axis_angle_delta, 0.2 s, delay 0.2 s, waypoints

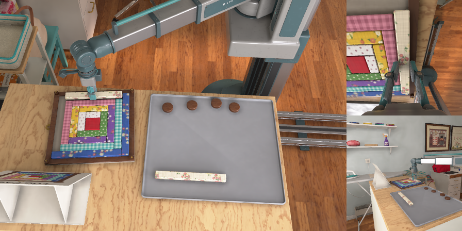R 686 415 43, 0 0 -100, 9 -100 0, 27. Camera 373 1256 1220, -1 -54 -84, -100 -3 3

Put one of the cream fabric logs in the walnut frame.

position: -0.2 0.2 -0.8; rotation: 0.68 -0.69 -0.27 0.1; gripper: 1.7
